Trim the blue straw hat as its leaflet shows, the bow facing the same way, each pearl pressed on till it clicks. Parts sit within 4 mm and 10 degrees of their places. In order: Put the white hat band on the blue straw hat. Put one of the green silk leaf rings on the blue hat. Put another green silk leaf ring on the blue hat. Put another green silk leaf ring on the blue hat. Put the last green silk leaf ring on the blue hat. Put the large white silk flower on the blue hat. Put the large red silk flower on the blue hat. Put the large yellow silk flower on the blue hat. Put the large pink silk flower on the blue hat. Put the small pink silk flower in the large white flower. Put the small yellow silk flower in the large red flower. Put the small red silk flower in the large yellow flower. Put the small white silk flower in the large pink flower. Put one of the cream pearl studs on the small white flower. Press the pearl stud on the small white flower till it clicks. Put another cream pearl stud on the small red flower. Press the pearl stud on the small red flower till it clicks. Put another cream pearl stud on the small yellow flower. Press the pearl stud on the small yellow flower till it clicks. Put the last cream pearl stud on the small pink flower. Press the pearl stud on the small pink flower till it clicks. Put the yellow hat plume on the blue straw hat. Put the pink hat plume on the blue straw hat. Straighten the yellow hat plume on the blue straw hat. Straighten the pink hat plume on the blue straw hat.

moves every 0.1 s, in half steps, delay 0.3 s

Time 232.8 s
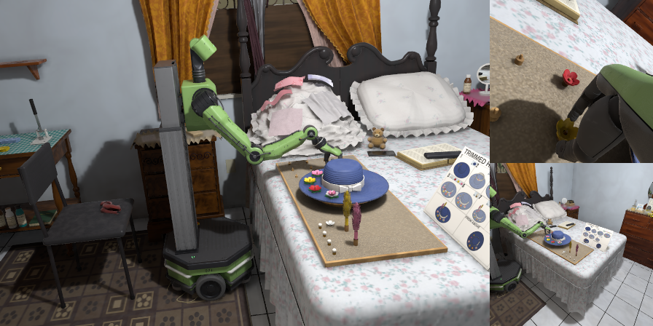C522 R594709744505600496599495485016t515525625i514568627m507543574r490540566e498686745

Ri500496500
hold
R500500500
R500494500
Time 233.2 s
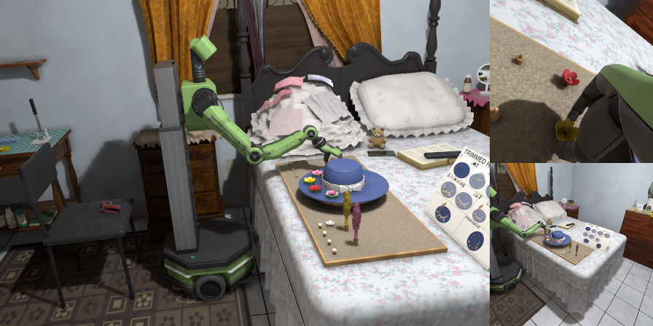C522 R594709744505600496599495485016t515524624i515567626m507544572r490540564e498686744

R500482502
R500458502
R500432500
R497410495500504500500
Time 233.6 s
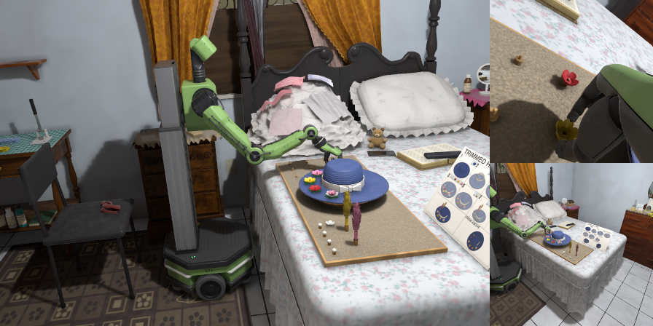C522 R594708744504600496599495485016t515525624i515567626m507543571r490540563e498685744

R494398492
R487396485500508500500
R479400475500512500500
R463414454500518500500
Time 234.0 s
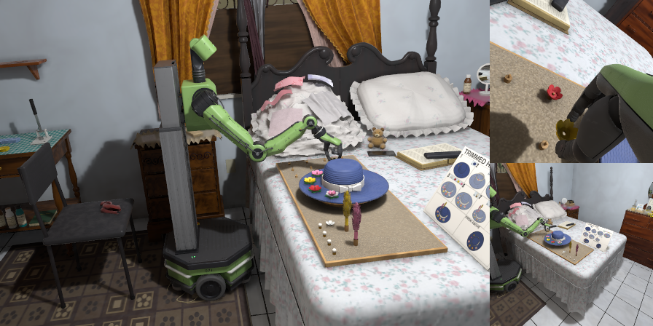C522 R593693744505600496598495484015t515525624i515566625m507543571r490540563e501682744

R451434439500524502500
R441466429500532502500
R440494422500536500500
R443514421500538502500
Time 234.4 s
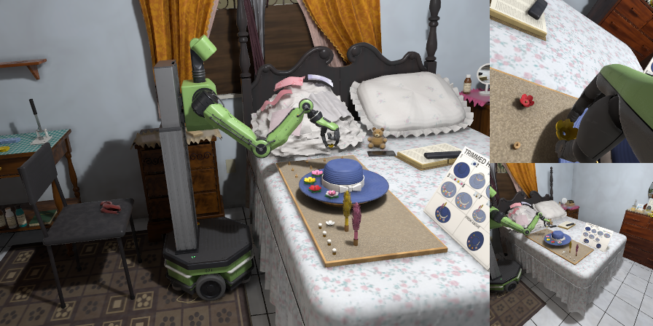C522 R588674737505600495596494474015t515525624i515566625m507543571r490540563e506676740

R446520422500538502500
R452520425500538502500
R458520426500536500500
R464520426500536502500
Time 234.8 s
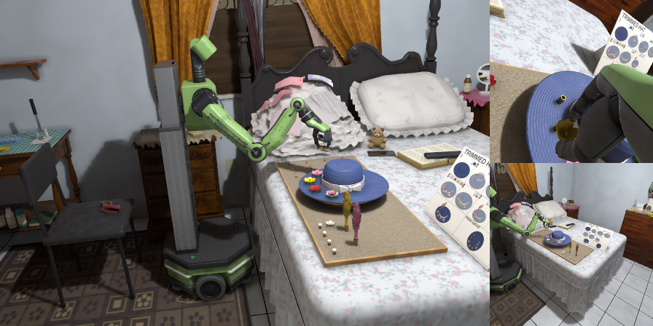C522 R575672722503600495587495451015t515525624i515566625m507543571r490540563e501677728

R470520425500536502500
R475520424500538500500
R477520423500538500500
R480520419500536500500
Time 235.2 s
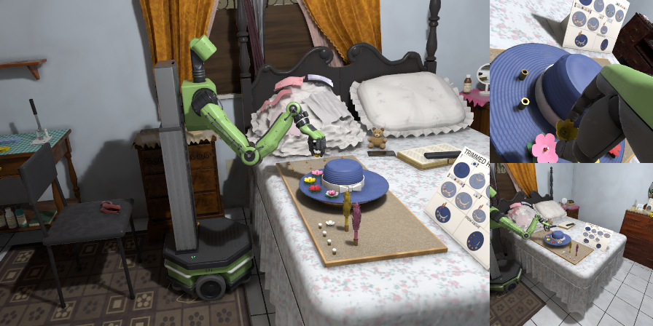C522 R567676707501600494572495430015t515525624i515566625m507543571r490540563e494678717

R485518416500536500500
R486520412500536500500
R486524410500536500500
R487528409500534500500t499503499m500500499
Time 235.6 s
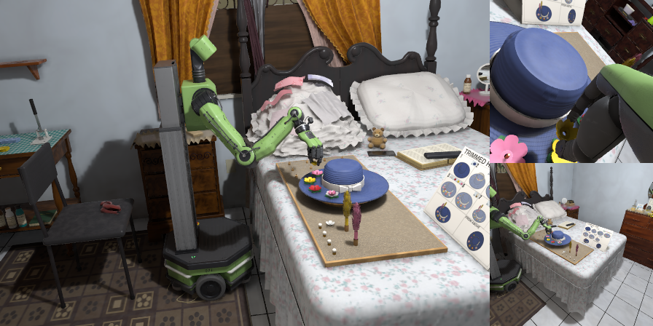C522 R563679691500600494551495414015t515525624i515566625m507543571r490540563e490675708

R488532413500532500500
R491536434500524500500
R494536455498514500500
R497524479498506500500
